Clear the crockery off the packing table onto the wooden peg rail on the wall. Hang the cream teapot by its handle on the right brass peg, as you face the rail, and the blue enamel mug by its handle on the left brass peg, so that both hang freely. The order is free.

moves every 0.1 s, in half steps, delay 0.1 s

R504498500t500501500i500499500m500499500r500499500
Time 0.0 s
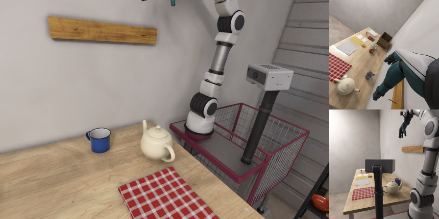C524 R494475433500600500417500444096t515488623i521606624m504606625r487607622e580483487

R499508497502504501500t500504501i500498501r500498500
R491526492503512499500t500515504i500491503m500493501r500495500
R478548485505522499500t500506501i500494501m500495500r500495500
R470568480508530498500t500503500i500495500m500495500r500494500
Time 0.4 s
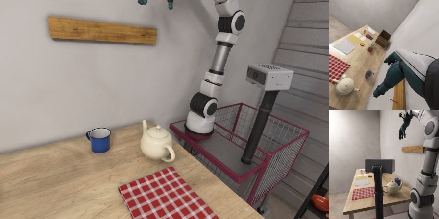C524 R492479432501600502414501450090t515496625i521600626m504602626r488603622e581483487

R466580476510534499500m500496500r500495500
R463584476511534497500t500501500i500496500m500495500r500494500
R463582476510534499500t500507500i500496500m500489500r500490500
R463584476510536499500t500505500i500495500m500490500r500494500
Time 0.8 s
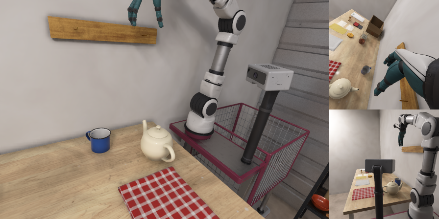C524 R482499427505599509403507476080t515499626i521594626m504594626r488593622e579482482

R463584476510536499500t500492499i500490500m500489500r500490500
R463582476508534498500i500489500m500494500r500494500
R462584478509534496500i500489500m500495500r500490500
R462582478511534497500i500496500m500495500r500494500
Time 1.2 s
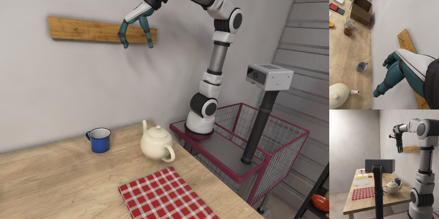C524 R475516423509599514400509500076t515493624i521583626m504584626r488585622e573481477

R461584475510536499500i500495500m500495500r500495500
R465580477510534499500i500495500m500494500r500495500
R464582479510534499500i500495500m500494500r500495500
R462582478508536498500t500501500i500498499m500497499r500495500
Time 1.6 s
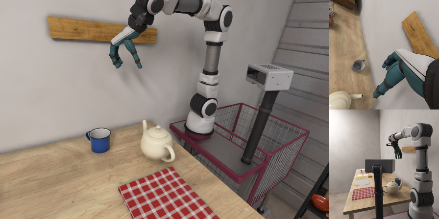C524 R466535418515597518404510527070t515492624i521577626m504577626r488577622e559481470

R462582478508536498500t500513502i500493499m500497499
R460584477511534497500t500506500i500497500m500497500r500498500
R462584478511534497500t500510499
R464580479508534498500t500507499
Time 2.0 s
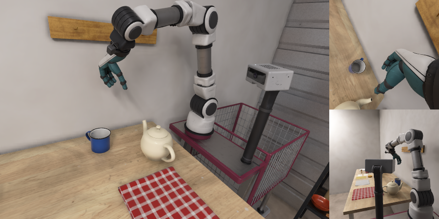C524 R457554413523595520415509552057t515500625i521572625m504573625r488573622e541485459

R464582479508534498500t500510500
R460584477511536497500t500512500
R460584477511536497500t500513500
R462582478510534499500t500506499i500496499m500498499
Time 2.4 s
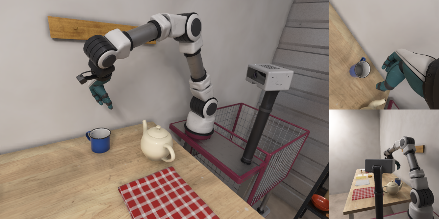C524 R449572409530593520432506573044t515513625i521572625m504572625r488573622e523494446

R463582481508534498500t501519496i500488497m500494498
R463584481508534498500t500502500i501500500m499500500
R467574481508530498500t500511499i500498500m500499500
R474554485508524498500t499495502i500507502m500504501
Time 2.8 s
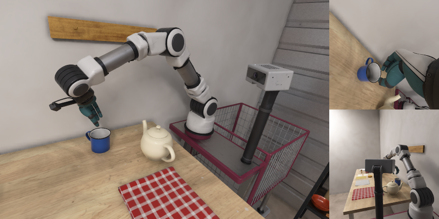C524 R440590404537591518453502588028t516525623i521567624m504569625r488573622e507509434

R486530492504514500500
R497510498500506500500
Rt500498500
hold
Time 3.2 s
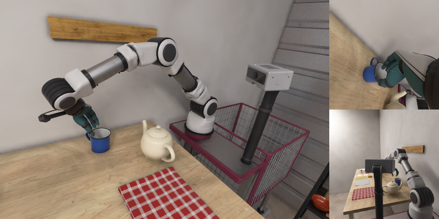C524 R437596403539591516461500592035t515522625i521572626m504572625r488573622e500518428

hold
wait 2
R504494500
hold
hold
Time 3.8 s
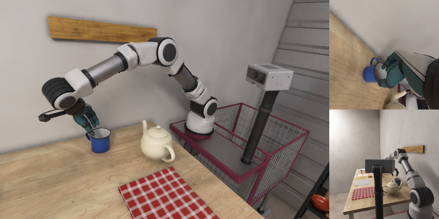C524 R438596403539591516461500592035t515522624i521572626m504572625r488573622e500518428

hold
R507512500
R511528502
R514542504502502501500e491508499
R519550504
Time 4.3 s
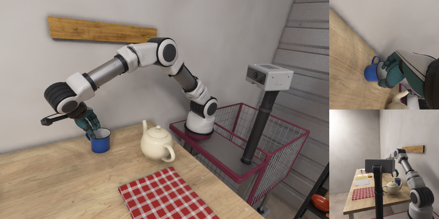C524 R439602403539591517462500592035t515522624i521572626m504572625r488573622e499519428

R520550505500502500500
R519540506
R517530507
R513520505
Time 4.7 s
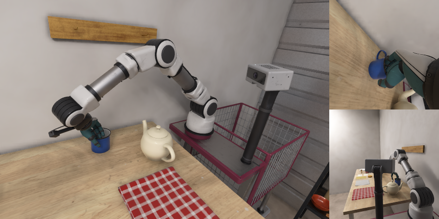C524 R443611404539590516463500593035t515522624i521572626m504572625r488573622e499520428

R508508502
hold
hold
Rt500505500i500493500m500495500r500495500
hold
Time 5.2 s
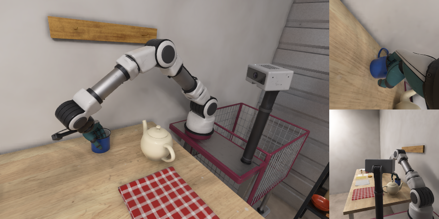C524 R444613405539590516463500593035t515522624i521572626m504572625r488573622e499520428

Rt500505500i500493500m500495500r500495500
Rt500505500i500493499m500495500r500495500
Rt500504500i500493500m500495500r500495500
Rt500504500i500494500m500495500r500495500
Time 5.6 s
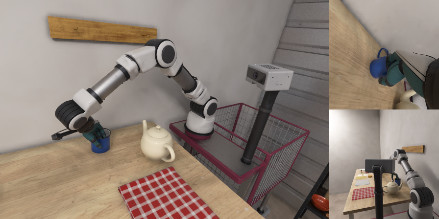C524 R444613405539590516463500593020t515529624i521562625m504565625r488565622e499520428

Rt500504500i500495500m500495500r500495500
Rt500505500i500493500m500495500r500495500
Rt500505500i500494500m500495500r500495500
Rt500505500i500494499m500495500r500495500
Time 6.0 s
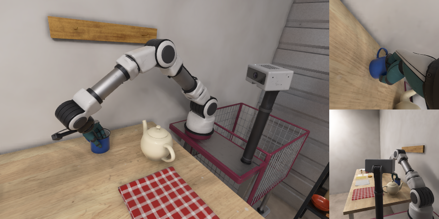C524 R444613405539590516463500593006t515534625i521554626m504558625r488558622e499520428

Rt500501500m500495500r500497500
Rm500495500r500500499
Rt500506498i500498499m500499499r500498499
Rt501515495i499493497m500499498
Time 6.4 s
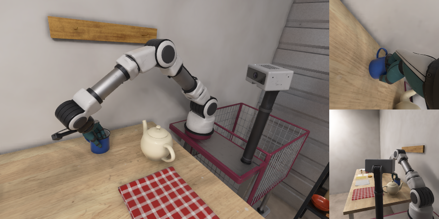C524 R444613405539590516463500593003t515534625i521551625m504553625r488557622e499520428

Rt502523492i499489496m500497498r500497499
Rt502524491i499487495m500496498r500496498
R503490499i499487494r501495498
R505476496i498487494
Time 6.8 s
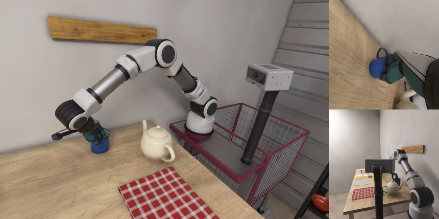C524 R444613404539590516463500593000t515537625i522550625m504551623r487558622e499520428

R507456492r500496499
R508440491
R509436492
R508446493
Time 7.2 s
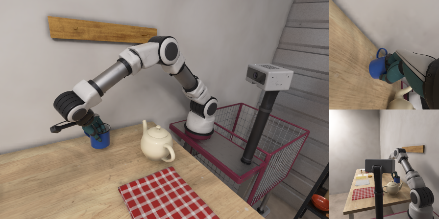C524 R445604403539591516463500593000t516537625i522550625m504551623r487557622e501517428

R506468494
R504486498
hold
R502496501
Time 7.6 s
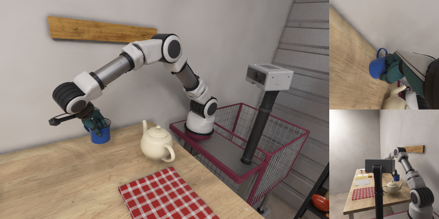C524 R445598402539590516463500593000t516537625i522550625m504551623r487557622e504514429

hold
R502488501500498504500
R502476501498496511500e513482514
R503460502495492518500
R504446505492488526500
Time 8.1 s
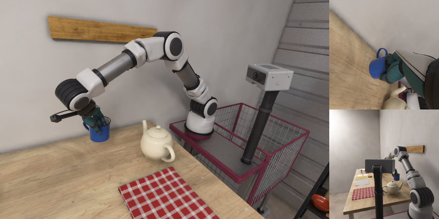C524 R445595402533593515460499592000t516537625i522550625m504551623r487557622e507510431

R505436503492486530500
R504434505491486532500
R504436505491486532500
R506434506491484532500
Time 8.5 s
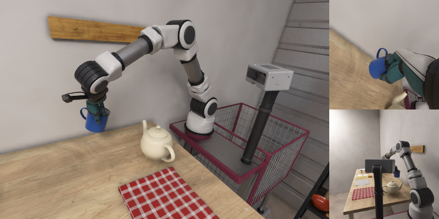C524 R444583403512599512452496588000t516537625i522550625m504551623r487557622e516501436

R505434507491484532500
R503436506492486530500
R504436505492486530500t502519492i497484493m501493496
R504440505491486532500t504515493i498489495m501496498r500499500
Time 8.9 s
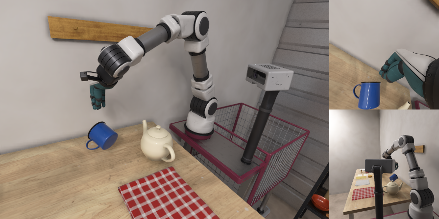C524 R444570404488599505444489582000t513546622i522548625m504552624r488554621e530492444

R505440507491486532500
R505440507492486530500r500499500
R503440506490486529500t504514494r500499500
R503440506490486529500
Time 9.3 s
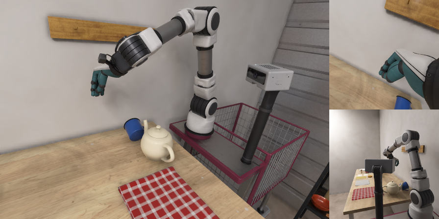C524 R443557405466594496439481577000t513546621i523547624m504552624r488553621e541486453

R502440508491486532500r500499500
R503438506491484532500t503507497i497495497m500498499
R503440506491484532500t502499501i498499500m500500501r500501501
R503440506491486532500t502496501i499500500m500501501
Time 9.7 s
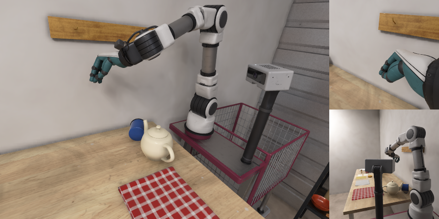C524 R442544406446583484436472571000t513546622i522549625m504553624r488552621e551483462

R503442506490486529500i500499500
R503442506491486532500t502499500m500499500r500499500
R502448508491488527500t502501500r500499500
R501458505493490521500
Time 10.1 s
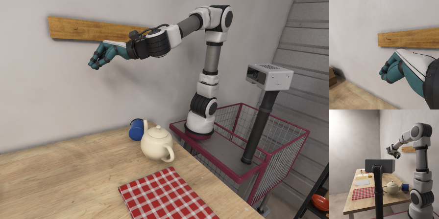C524 R442531407431567473436462566000t512542623i522549625m504553625r488552622e559481469

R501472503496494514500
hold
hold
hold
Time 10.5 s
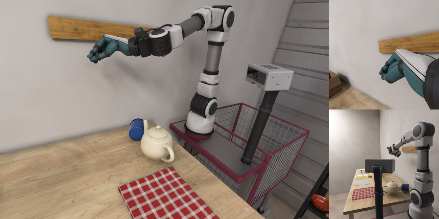C524 R441527407427561469437458565000t512542623i522549625m504553625r488552622e562481472

R510510506500506496500t502496501i501505501m500504501r500504501
R518524513500512488500t501475504i502525504m499520504r499518504
R526538519501520482500t500457503i503547502m500541503r499541503
R531548522501526478500t501455499i501549499m500541500r500543500
R533554523502528476500t501468495i498531496
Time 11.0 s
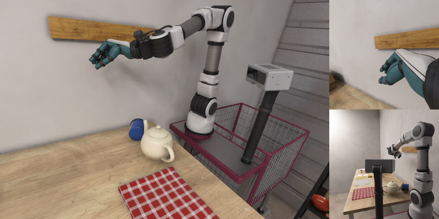C524 R444532410430567475440463570038t513519627i524571629m504574629r486572626e562481471

R533556526503528474500t502484496i497517495m500516496r501516497
R533558526503528471500t501494498i498508497r501509497
R532556525502528473500
R532556528503528474500r500502499
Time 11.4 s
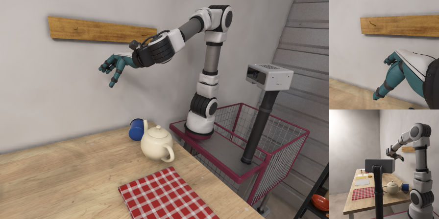C524 R451546416440579490449472582096t515488623i521601626m504604626r488605623e558481468

R532556528503528474500m500501500
R532556528502528473500
R531558527502528473500
R531556527502528473500
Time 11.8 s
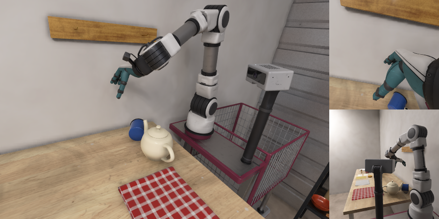C524 R458559423456590502463480591096t515488623i521601626m504606625r488607622e553482463

R531556527503528474500
R530556529503528474500
R530556529501528475500
R530558529502528473500
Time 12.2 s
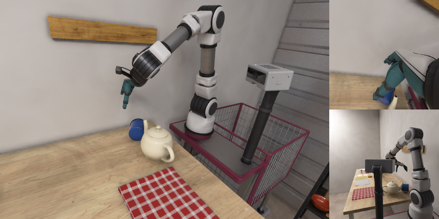C524 R465572429475596511479484596096t515488623i521601626m504606625r488607622e547484458

R530558529502528473500
R530560529502528473500
R528556528502526476500
R524544523502522480500
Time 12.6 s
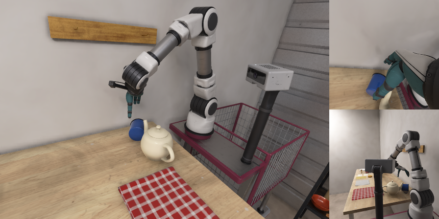C524 R472586436497599515497485599096t515488623i521601626m504606625r488607622e538487453

R520532518502516485500
R511514509501508491500
R505504503
hold
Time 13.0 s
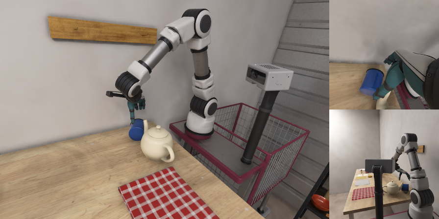C524 R476594439510598515508484598096t515488623i521601626m504606625r488607622e532489450

R503496499
hold
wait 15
R502510501499496502500e493502505
R501526505497490501500
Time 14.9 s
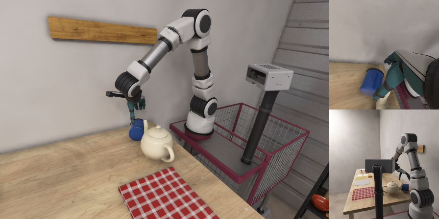C524 R476594439510598515507484598096t515488623i521601626m504606625r488607622e532489450

R502538508496488500500
R503546506495488501500
R503546506496492502500
R506538506
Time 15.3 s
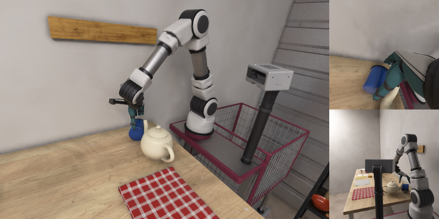C524 R476604441508599513498487599096t515488623i521602626m504606625r488607622e529491450

R505530503
R503520502
R503508502
hold
